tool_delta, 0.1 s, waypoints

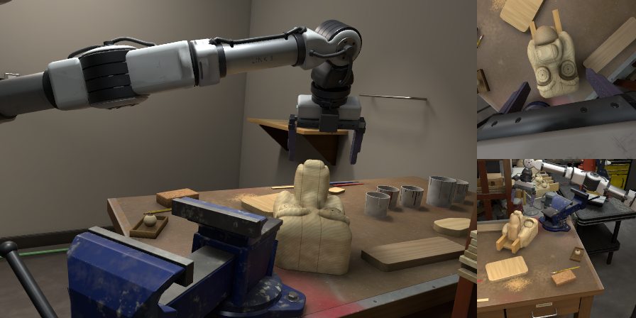R 177 121 722, 9 92 39, 99 -4 -13, 110. Camera 1243, 1 19 98, 100 -7 0

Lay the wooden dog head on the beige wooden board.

R527495509500500500501
